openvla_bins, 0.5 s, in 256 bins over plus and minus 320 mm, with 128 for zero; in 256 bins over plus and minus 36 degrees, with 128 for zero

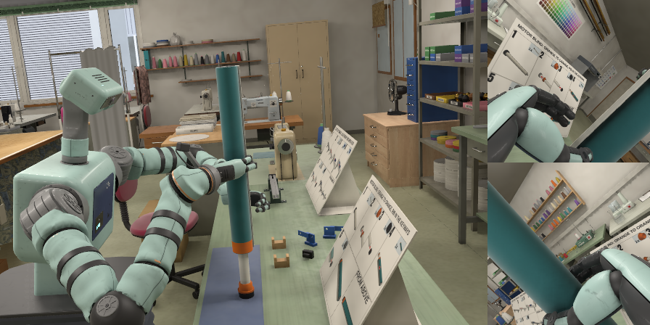R -19 -5 1195, 7 -21 97, 99 -7 -9, 44, tips 13 9 104, 17 65 105, 3 66 105. L 11 111 1296, -27 23 -94, -96 2 28, 41, tips 13 -13 104, 17 -66 105, 3 -66 106. Base. Camera 599, -8 -97 -21

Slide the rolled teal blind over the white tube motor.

130 153 134 128 128 128 91 128 128 128 128 128 128 128 128 128 128 128 128 128 128 128 130 128 128 128 128 128 128 128 128 128 128 128 128
